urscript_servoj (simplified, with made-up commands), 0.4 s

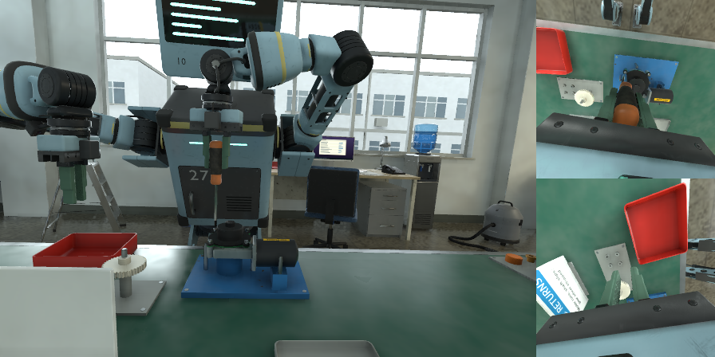R joints 137 55 -95 118 -77 94 -26, 441 -250 187, 1 0 -100, -100 2 -1, 19. L joints 160 17 -102 113 126 -78 80, 364 21 256, 0 0 -100, 13 99 0, 29. Torso joints 374. Base. Camera 995 107 318, -99 6 -15, 5 100 4
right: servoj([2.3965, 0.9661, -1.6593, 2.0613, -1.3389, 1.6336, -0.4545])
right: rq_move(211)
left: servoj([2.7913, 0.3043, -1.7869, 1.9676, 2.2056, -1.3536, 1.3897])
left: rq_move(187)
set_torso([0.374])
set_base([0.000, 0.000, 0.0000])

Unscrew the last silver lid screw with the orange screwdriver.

right: servoj([2.3949, 0.9658, -1.6605, 2.0613, -1.3404, 1.6321, -0.4542])
left: servoj([2.7352, 0.3275, -1.6414, 1.9104, 2.1978, -1.5090, 1.4046])
left: rq_move(254)
